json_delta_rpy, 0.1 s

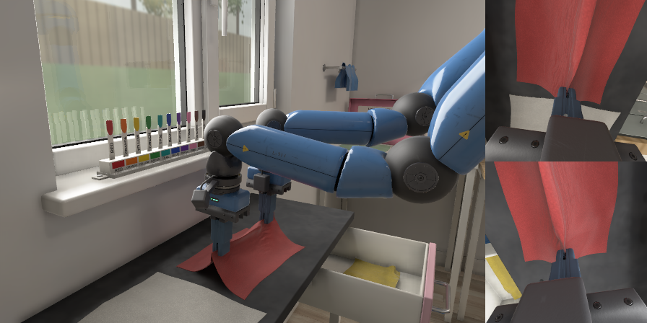R 592 75 846, 4 0 -100, 100 -5 4, 2. L 602 258 846, 5 0 -100, -100 5 -5, 2. Base. Camera 260 771 1163, 48 -84 -23, -87 -50 0

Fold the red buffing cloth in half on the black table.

{"right": {"position": {"x": -0.1, "y": -0.2, "z": 9.2}, "rotation": {"roll": 0.0, "pitch": -0.8, "yaw": -0.1}, "grip": 0.00}, "left": {"position": {"x": -0.5, "y": 0.3, "z": 9.2}, "rotation": {"roll": 0.2, "pitch": -0.7, "yaw": 0.0}, "grip": 0.00}}
